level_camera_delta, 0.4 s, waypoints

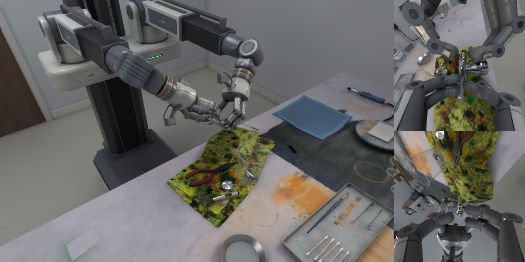R 29 406 578, 72 67 18, -63 51 59, 16, tips 0 -17 130, 12 16 131, -12 16 131. L 59 441 575, -40 60 -69, -58 42 70, 5, tips 0 15 130, 12 -7 131, -12 -7 131. Camera 543, -2 62 78, 100 3 0

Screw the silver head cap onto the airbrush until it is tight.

R496504502434437481499t500501500i500500500m500500499 L500500500500500500495t500482489i500517487m500518486
